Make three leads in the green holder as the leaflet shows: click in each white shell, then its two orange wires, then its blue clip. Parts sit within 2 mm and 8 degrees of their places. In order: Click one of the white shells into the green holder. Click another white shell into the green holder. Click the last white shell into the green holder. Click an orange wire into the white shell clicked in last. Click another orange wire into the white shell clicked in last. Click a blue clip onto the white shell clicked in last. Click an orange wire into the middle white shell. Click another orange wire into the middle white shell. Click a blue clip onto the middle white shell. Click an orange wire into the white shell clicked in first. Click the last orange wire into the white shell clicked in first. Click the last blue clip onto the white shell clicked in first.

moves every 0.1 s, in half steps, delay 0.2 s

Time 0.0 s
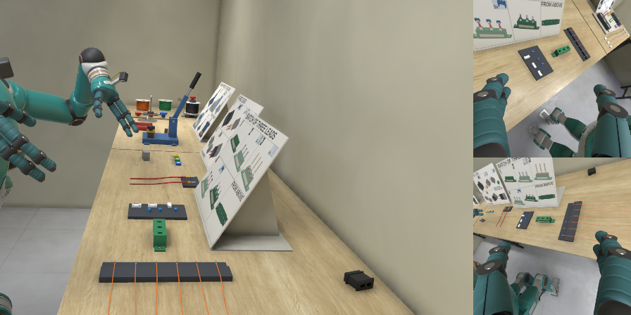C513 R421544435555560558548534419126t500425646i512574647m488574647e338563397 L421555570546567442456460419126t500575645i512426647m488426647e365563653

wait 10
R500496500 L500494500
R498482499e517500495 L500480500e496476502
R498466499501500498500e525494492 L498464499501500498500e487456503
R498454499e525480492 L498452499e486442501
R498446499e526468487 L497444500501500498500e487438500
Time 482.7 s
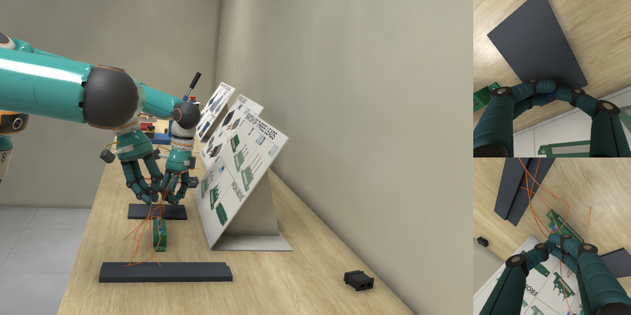C513 R459582495539592496423535554000t500496645i512504646m488505646e453521424 L468600546493600496539506592002t500512630i512497629m488488631e412533592

Rt500494500i500513499m500511499
Ri500509499m500508500
hold
R500498500i500502500m500502500
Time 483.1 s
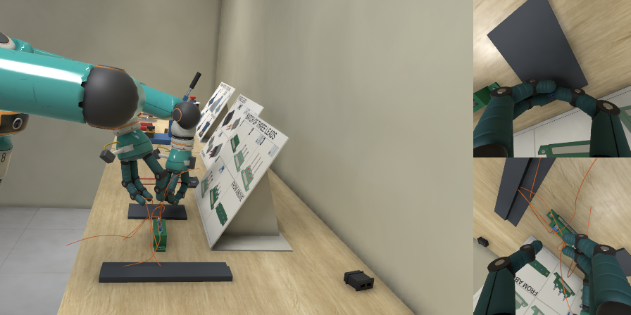C513 R459582495539592496423535554032t500476646i512525647m488525646e453521424 L468600546493600496539506592002t500512630i512497629m488488631e412533592

R500494500i500499500m500499500
R500486500i500495500m500496500
R498482499501500498500i500494501m500495501
R498480496504498501500
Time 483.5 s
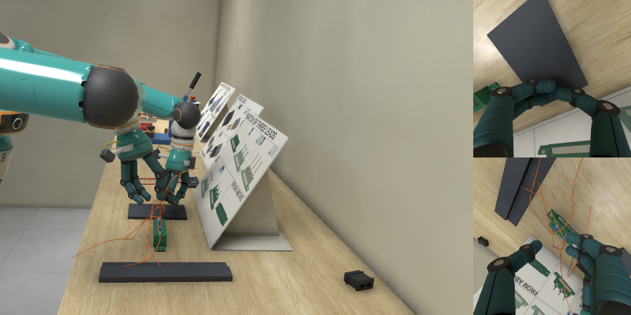C513 R459581495539592496423535554036t500475646i512529646m488529646e453521424 L468600546493600496539506592002t500512630i512497629m488488631e412533592

R496482492509494502500m500497500
R493486484517488504500i500498500
R490494474526482506500
R488500467532476505500
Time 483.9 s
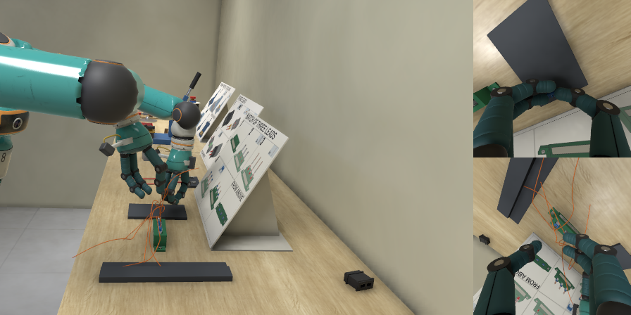C513 R458577494538592500422533553031t500475646i512524647m488524647e453519421 L468600546493600496539506592002t500512630i512497629m488488631e412533592

R488502464535474505500
R488502464537474505500
R488502464537474505500
R486502466535476505500
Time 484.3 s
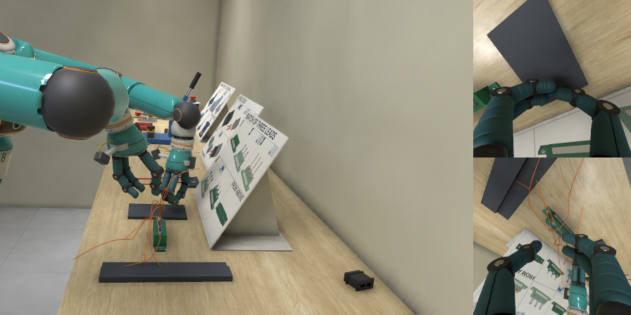C513 R456577488532591526413517546031t500475646i512523647m488523646e448521399 L468600546493600496539506592002t500512630i512497629m488488631e412533592

R487502469533478504500
R492502478524484502500
R496500486516490500500
R498500496
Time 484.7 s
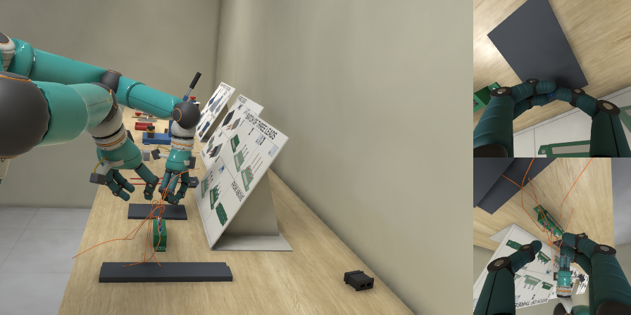C513 R452577482521582554405503532031t500475646i512523647m488523646e435523376 L468600546493600496539506592002t500512630i512497629m488488631e412533592

R498502499502498501500
hold
hold
R497506507498504499500t500504500i500496500m500497500
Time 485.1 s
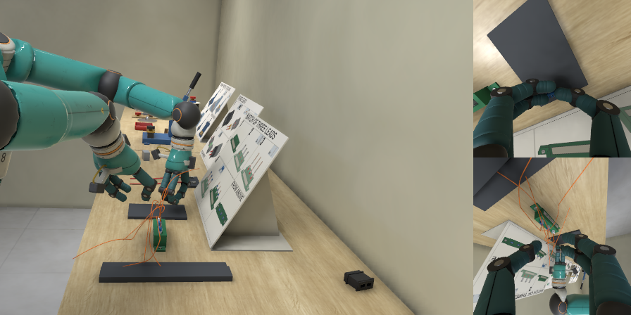C513 R451577481518578561404501528031t500475646i512523647m488523646e431522371 L468600546493600496539506592002t500512630i512497629m488488631e412533592

R491514521497510500500t500506500i500494500m500495500
R484526539494516501500
R481536549490522500500t500506500i500494500m500495500
R479538555488526498500m500495500
